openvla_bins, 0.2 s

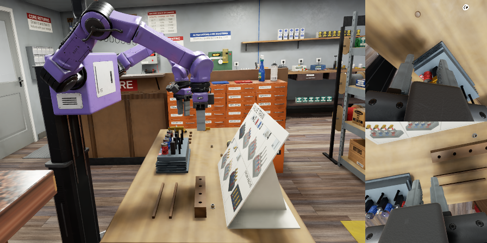R 65 16 925, 5 97 25, -7 25 -97, 18. L 5 -44 1311, 5 97 24, 59 16 -79, 42. Base. Camera 474, -5 -97 -25

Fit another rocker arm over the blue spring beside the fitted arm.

128 128 128 128 128 128 48 142 126 161 125 62 111 114 128 128 128
